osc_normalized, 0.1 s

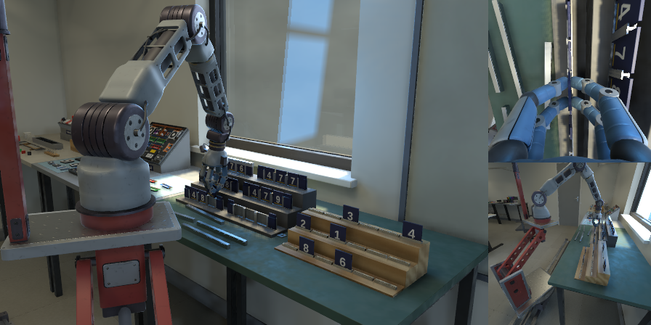R 711 -338 92, 16 9 -98, 44 -90 -1, 0, tips 18 -7 146, 18 7 146, -18 8 146, -18 -7 146. Base. Camera -746 -1 516, 93 -29 -22, -30 -95 0

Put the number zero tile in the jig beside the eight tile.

[-0.001, -0.010, -0.003, 0.000, 0.000, 0.000, 0.99, 0.000, 0.000, 0.000, 0.000, 0.000, 0.000, 0.000, 0.000, 0.000, 0.000, 0.000, 0.000, 0.000, 0.000, 0.000]
